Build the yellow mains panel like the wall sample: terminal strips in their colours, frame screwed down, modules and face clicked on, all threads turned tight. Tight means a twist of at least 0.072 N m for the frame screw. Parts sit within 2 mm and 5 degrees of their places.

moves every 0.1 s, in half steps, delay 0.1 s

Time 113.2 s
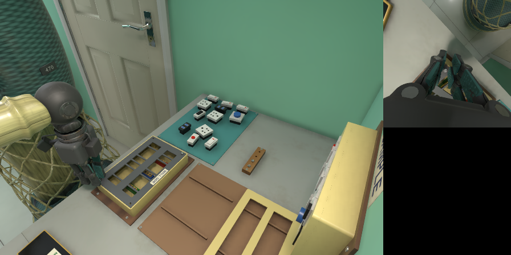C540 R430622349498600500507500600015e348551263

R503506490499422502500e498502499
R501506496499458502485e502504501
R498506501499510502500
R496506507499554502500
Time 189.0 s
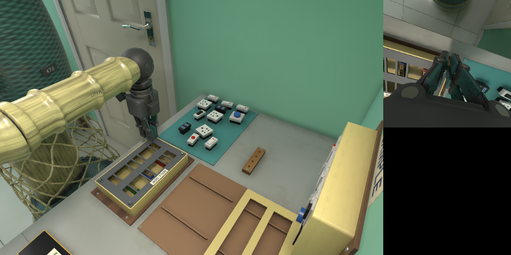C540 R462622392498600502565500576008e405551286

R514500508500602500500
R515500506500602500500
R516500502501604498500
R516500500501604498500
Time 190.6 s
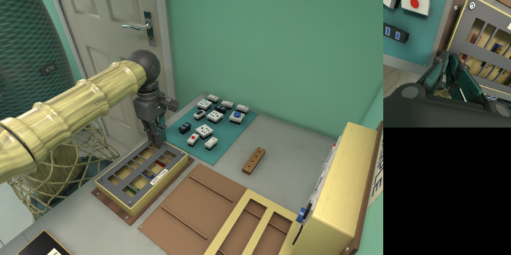C540 R469622387502600499438500421008e404560286

R487498493498604499500e490506491
R487498495499596498500e493506496
R490500497500578500500e495506497
R494500498500550500500e498504499
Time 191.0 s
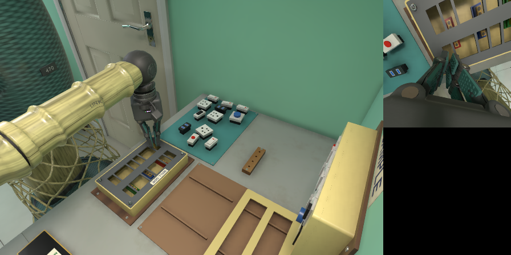C540 R466622385501600497403500476007e402561285

R498500499500522500500
R500500500500506500500
hold
hold
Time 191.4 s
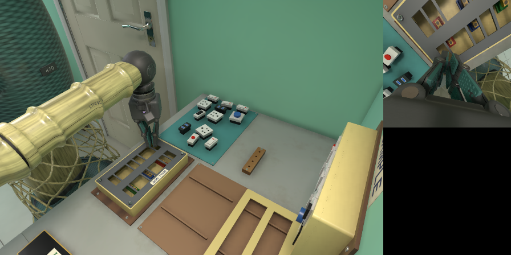C540 R465622385500600498400500499007e401562284

R504498501500474500510
R510498503500446500508e505494503
R511496505500422500500e505496503
R513494505500406500500e510492509
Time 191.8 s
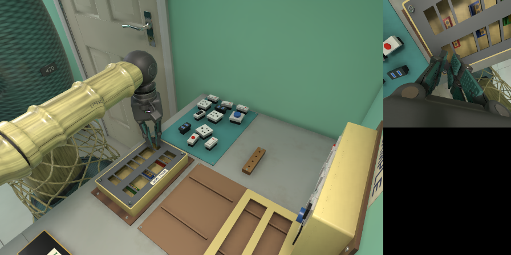C540 R467622385501600498404500472015e402561285

R512496509500398500500e507490504
R510500511500396500500e509494506
R509500513500396500500e507494504
R507500514500396500500e509496506
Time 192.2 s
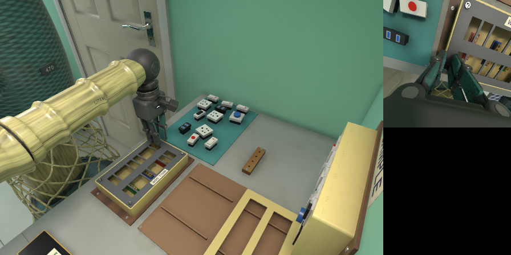C540 R469621387502600499450500414016e403559286

R504498517500396500500e512492509
R500500516500398500500e509494506
R496500515500398500500e505498503
R495500513500398500500e507494506
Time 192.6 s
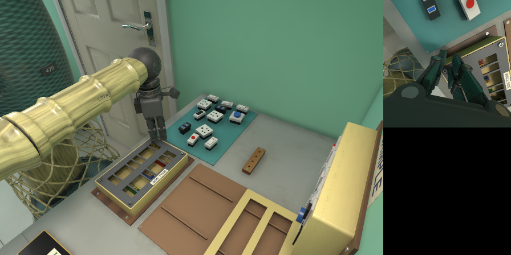C540 R470621390502600501524500403016e406558287

R491500512500394500500e503494503
R489500512500396500500e500496500
R487500509500396500500e500498500
R486500507500396500500e501496502
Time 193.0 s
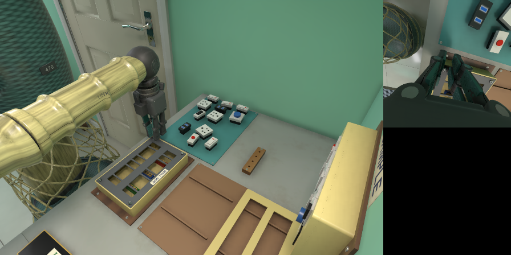C540 R467621393502600502586500448016e406557288

R484500504499396502500e499496498
R485498500499396502500e495492495
R486500498500396500500e495494495
R486500496500396500500e492494492
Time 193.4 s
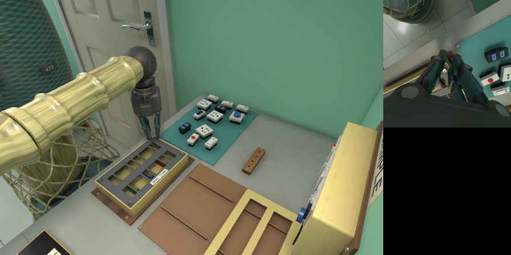C540 R464621393499600502597500524016e406556288

R486502492499398502500e495498497
R490498489499400502500e493492494
R490502489499400502500e493494494
R493500488500400500500
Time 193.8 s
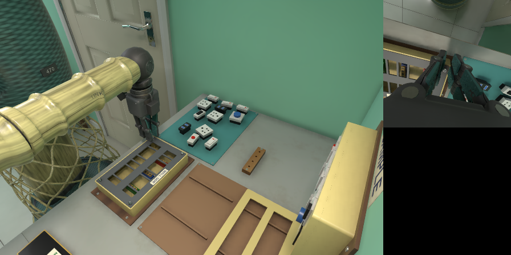C540 R462621392498600501554500584016e405555286

R495500486502400501500e492496492
R500502485502400501500e489506493
R504502485500402500500e495498497
R503502488500408500500e497496497
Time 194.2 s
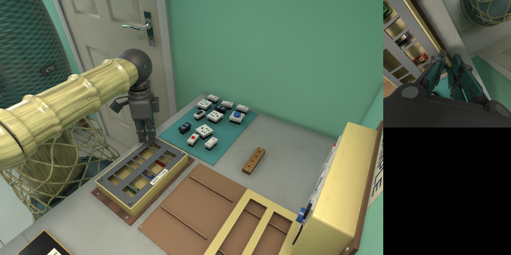C540 R461622388498600500482500598016e403554285

R504502493499424502500e499498498
R503502495499458502484
R499502502500510500500
R496502509500554500500e505502503
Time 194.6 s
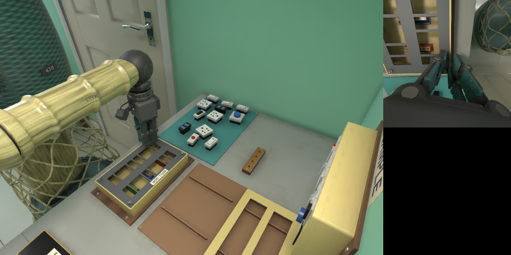C540 R462622387498600499443500582011e402553285

R497502512500582500500e505506503
R498502514500596500500e507510506
R500502515500602500500e505510503
R502502515500602500500e509506506
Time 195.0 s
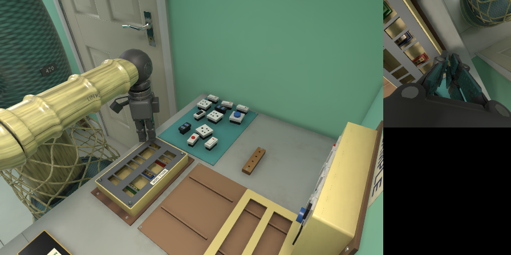C540 R461622389497600500500500600007e403554285

R507502514500602500500
R509502515500600500500
R511502513498602499500
R512502509499602498500
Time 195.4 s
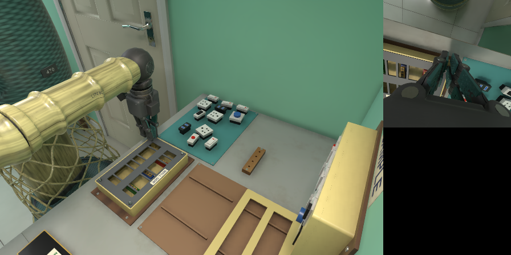C540 R462622392498600502568500573007e405553286

R514502508501604498500
R515500504501606498500
R516500502500606500500
R517500498500606500500
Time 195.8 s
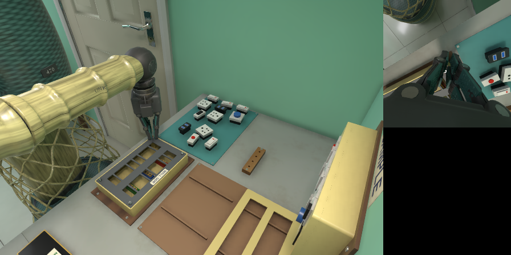C540 R465622394500600502600500505007e407549288

R516500496501604498500
R514500493499602498500
R513500491499604498500
R511500488499604498500
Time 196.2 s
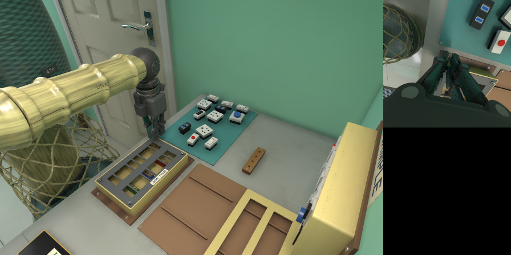C540 R468622392501600502574501433007e407544289

R507500487498604499500
R506500485500604500500e489594485
R502500486499604498500e483656479
R500500484501616498500e481624485
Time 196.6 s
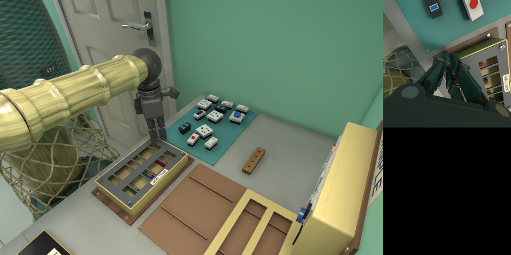C540 R469622390502600500512499401007e407544288

R496502484502616499500e486552492
R493502488499608498500e489508493
R492502490498604499500e490510491
R490502491500602500500e493510496
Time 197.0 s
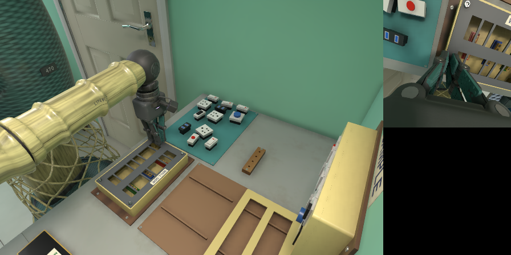C540 R469622387502600498441500419007e403560286

R487502493500602500500e493508496
R489502495500590500500e493508496
R490502497500572500500e493512496
R494502498498542499500
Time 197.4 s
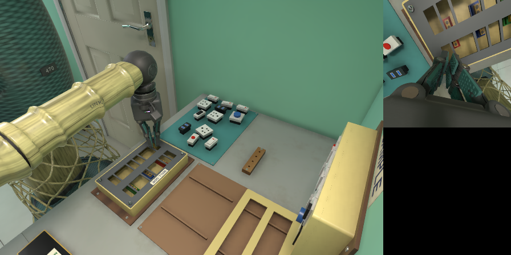C540 R466622385500600498401500486007e402562285

R498502499498516499500
hold
hold
R504500501500474500510
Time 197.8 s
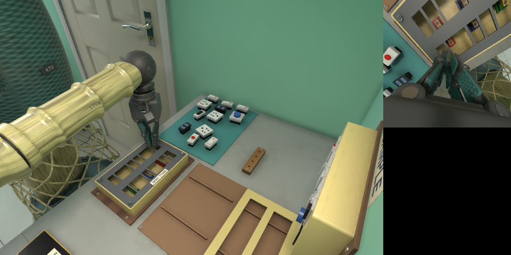C540 R465622385500600497400500499007e401562285

R510498503500446500508e505496503
R512498503500422500500e505496503
R513496505500406500500e509492506
R512496509500398500500e507490504
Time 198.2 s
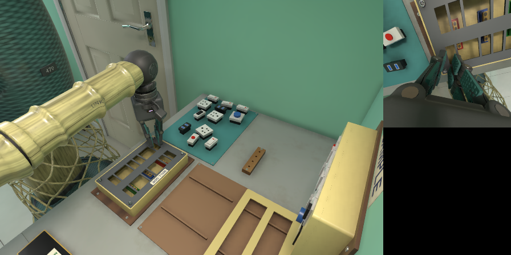C540 R467622385501600498410500456016e402562285

R511498513500396500500e512492509
R509500513500396500500e509494506
R505500514500396500500e510496509
R502498515500396500500e510492509
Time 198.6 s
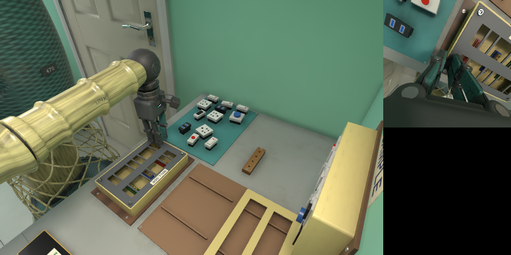C540 R469621388502600499467500406016e404560286

R500500516500396500500e510494509
R498500516500396500500e505494503
R494502515500396500500e505494503
R493498513500396500500e502494501
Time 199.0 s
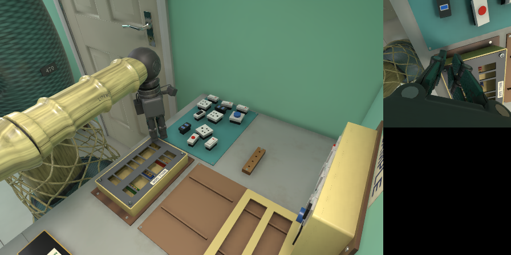C540 R469621391502600501543500410016e406559287

R489500512499396502500e502500501
R487498509499396502500e503496503
R486502507500396500500e500494500
R484500504500396500500e495494495
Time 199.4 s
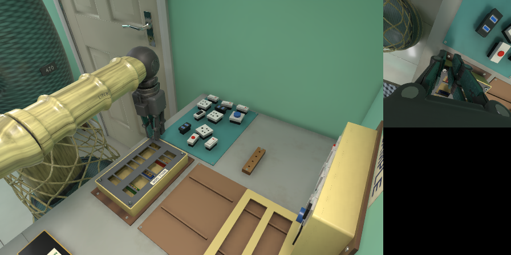C540 R467621393501600502590500457016e407558288

R484500500500396500500e495498497
R486498496500396500500e496494499
R486500496499396502500e497496497
R487500493499398502500e493494494
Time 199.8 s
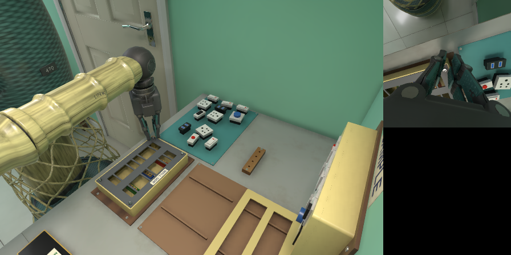C540 R464621393499600502591500542016e406556287

R488500491501400502500e491496494
R490498489502400501500e489496493
R493502488500400500500e491498494
R497502487500400500500e495492497
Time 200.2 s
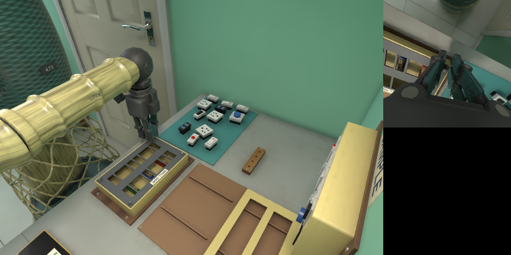C540 R461621391498600502546500589016e404556286

R500504485499400502500e497492497
R502502484500400500500e495494495
R505504487500408500500e495498497
R504504491500424500500e497498497
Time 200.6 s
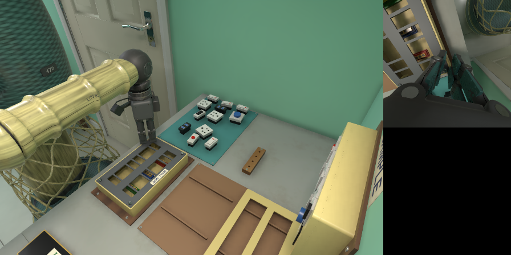C540 R461622388498600499465500594016e402554285

R503504497499458502484
R499504502499508502500
R496504509500554500500e504506501
R497504512500582500500e505510503
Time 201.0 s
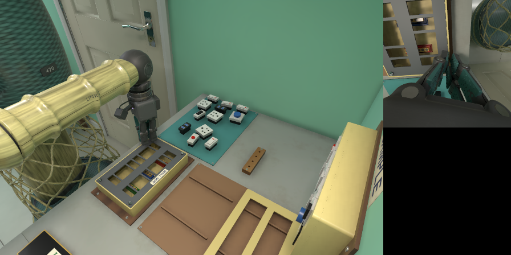C540 R461622387498600499451500587008e402553285

R498504514500596500500e505510503
R500504515500602500500e505510503
R502504515500602500500e509508506
R507504514500602500500e507508506
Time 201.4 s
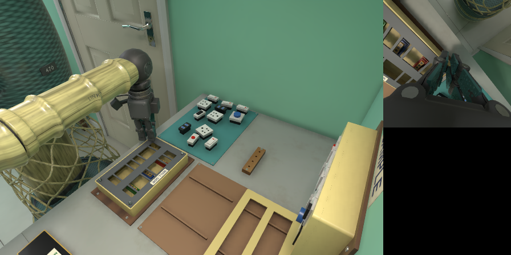C540 R461622390497600500519500598008e403555285

R509502515500602500500e507510504
R511502513500602500500e509510506
R514502510501604498500e507510506
R514502508501606498500e507508506
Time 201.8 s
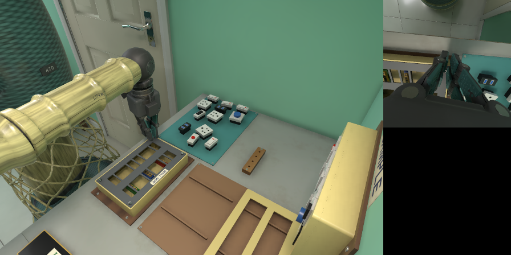C540 R462622392498600502574501567008e405556287

R515502504501608498500e503508503
R516502502500606500500e502508501
R516502500501606498500e503504503
R516502496501606498500e501506502
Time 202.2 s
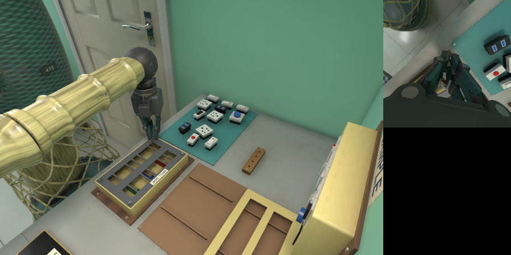C540 R466622394500600502599500485008e406557288

R514502493501606498500e497510497
R513502491501606498500e498508499
R511502488501604498500e495510497
R507502487501606498500e491508494
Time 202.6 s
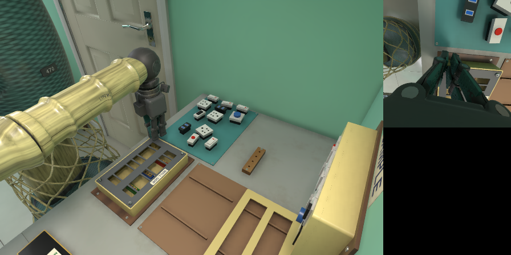C540 R469622392502600501560500420008e406559288

R506502485501606498500e493504496
R502502486501606498500e493508496
R500502485499606498500e491510494
R497502487499604498500e491510494
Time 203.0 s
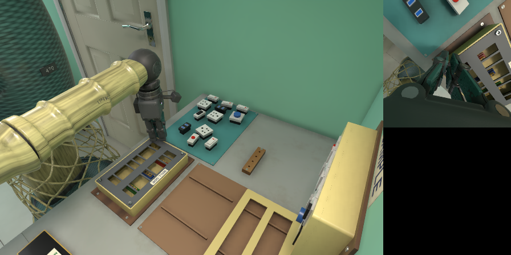C540 R469622389502600500486500401008e405560287

R493502488499604498500e493508496
R491502487500606500500e489508493
R488502491500606500500e489510493
R487502493498602499500e491508494
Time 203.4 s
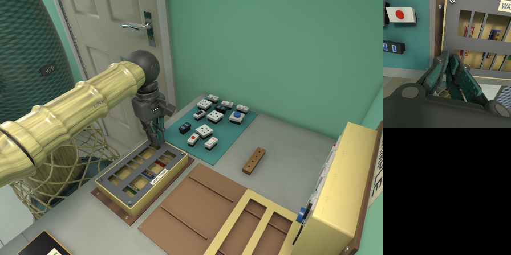C540 R468622386501600499420500440008e403562285

R489502495498588499500e495506497
R490502497498572499500e498504499
R494502498498544499500e501504502
hold
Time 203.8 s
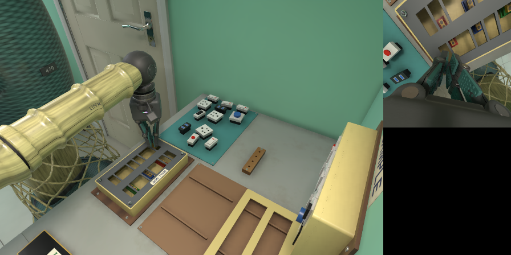C540 R465622385500600498400500495008e401563284

hold
hold
R504502501498476499510
R508500502498448499508e505496503
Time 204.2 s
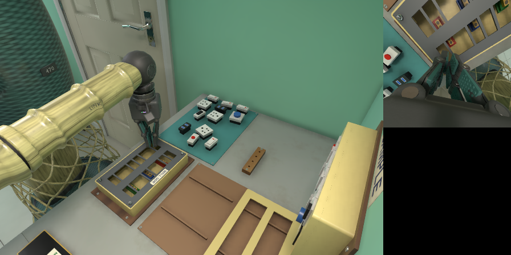C540 R465622385500600498400500496008e401564284

R512498503500422500500e507494506
R513498505499404502500e507492504
R512496509500396500500e512488509
R511498513500396500500e511492507
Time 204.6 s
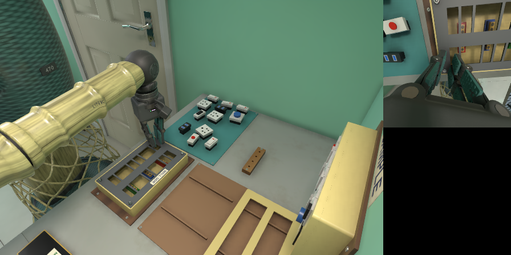C540 R468621386501600498420500440016e402562285

R509498513500396500500e512492509
R507498514500396500500e507490504
R504500516500396500500e507492504
R500500516500396500500e509494506
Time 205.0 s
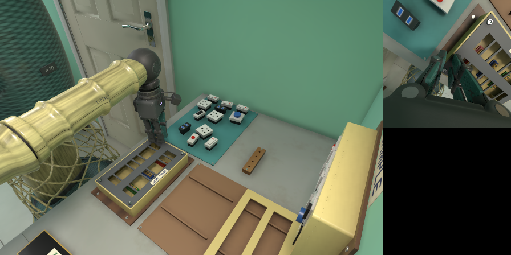C540 R470621389502600500486500401016e404560287

R495502517500396500500e505498503
R494498515500396500500e505492503
R493500513500396500500e502494501
R489500512500396500500e500500500
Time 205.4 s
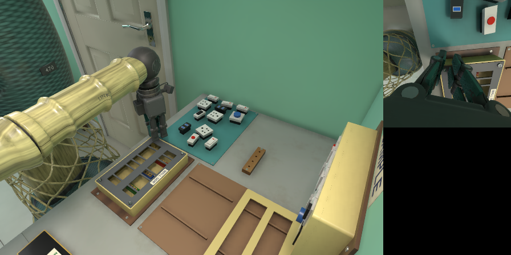C540 R469621392502600501560500420016e406559288

R487498509500396500500e499494498
R486502507499396502500e502494501
R485500502499396502500e500494500
R485498500500396500500e493494494
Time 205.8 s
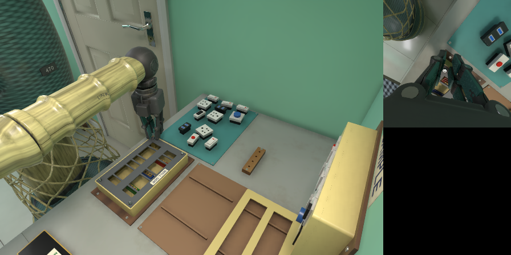C540 R466622394500600502599500485016e406558288

R486498498500398500500e492496492
R486500496500398500500e493494494
R487504493499398502500e493496494
R490498489499398502500e495492497
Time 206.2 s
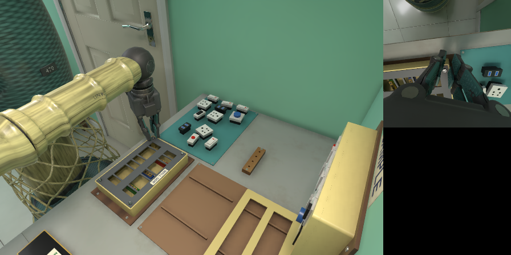C540 R463621393499600502581500558016e405557287

R490500489499398502500e493494494
R493500488500400500500e493496496
R495502486500402500500e489498493
R500502485501400502500e493496494
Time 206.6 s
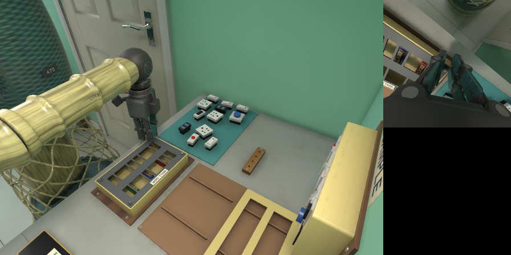C540 R461621390498600500519500598016e404556286

R502504486499400502500
R503504488500408500500e497500495
R506506491500424500500e497500497
R503506495499458502484e500500500
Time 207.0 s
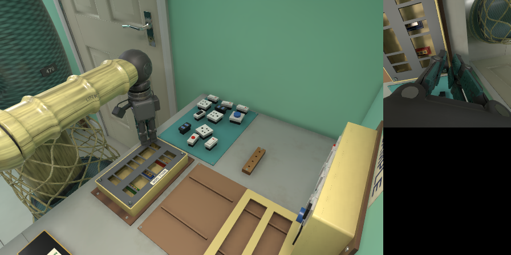C540 R461622387498600499452500588016e402554285

R499506502499508502500
R496506507500552500500e505508505
R497506512500582500500e507512506
R498504514500598500500e505514503
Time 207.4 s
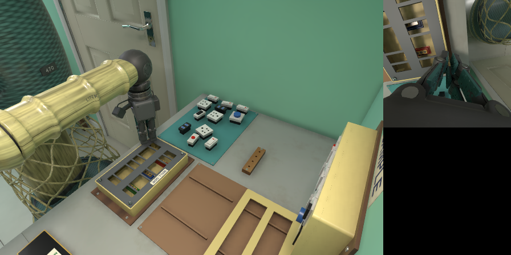C540 R461622388498600499464500593007e402554285

R500504515500602500500e505510503
R502504515500602500500e510508509
R507504514500602500500e507508504
R509504515500602500500e507512504
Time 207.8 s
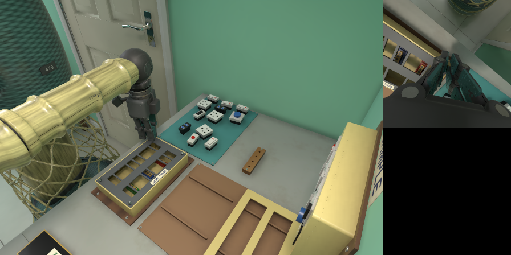C540 R461622391498600500528500596007e404556286

R511504513500602500500e507508504
R512504509501604498500e507508506
R514504508501604498500e507508506
R515504504501606498500e503512503
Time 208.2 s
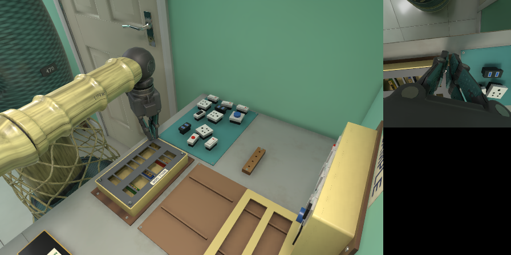C540 R463622393499600502591500542007e405557287

R516504502502606499500e501508502
R517504498502606499500e498510499
R516504496501604498500e501508502
R514504493501606498500e498510499
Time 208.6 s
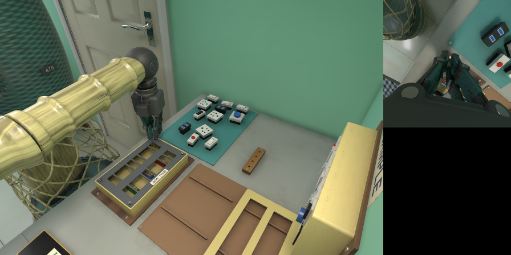C540 R466622393500600502597500476007e406559288

R513504491501608498500e498508499
R511504488501606498500e495510497
R507504487501606498500e491512494
R506504485501608498500e493508496
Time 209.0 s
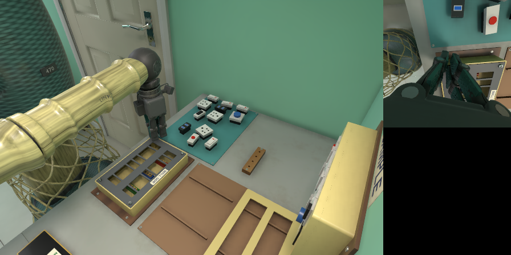C540 R469622392501600501552500415007e406560288

R502504484501606498500e489510493
R500504485499606498500e491506494
R498504485499606498500e488508491
R493504486499608498500e489510493
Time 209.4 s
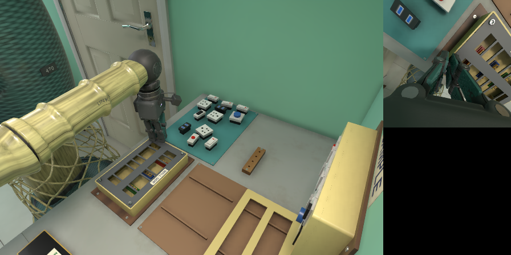C540 R469622388502600499468500405007e405561287

R491504487499608498500e489508493
R488504491498606499500e493512496
R487504493498606499500e491512494
R489504495498592499500e495510497
